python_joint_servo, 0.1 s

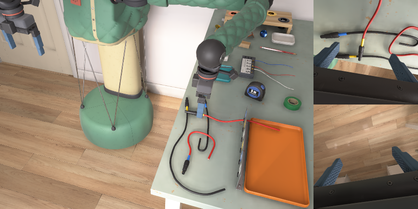R joints 104 23 -84 108 -74 96 -93, 637 80 248, 0 0 -100, 0 100 0, 110. L joints 85 99 -82 115 92 -91 110, 519 687 79, 0 -1 -100, 100 7 0, 110. Torso joints 519. Camera 1258 791 761, -68 -26 -69, -35 94 -1
right.servo_j([1.816, 0.398, -1.473, 1.890, -1.299, 1.677, -1.623])
right.gripper.move(0.110)
left.servo_j([1.476, 1.733, -1.438, 2.003, 1.603, -1.589, 1.912])
left.gripper.move(0.110)
torso.move(0.519)

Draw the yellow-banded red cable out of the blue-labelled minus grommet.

left.servo_j([1.471, 1.737, -1.437, 2.007, 1.598, -1.592, 1.951])
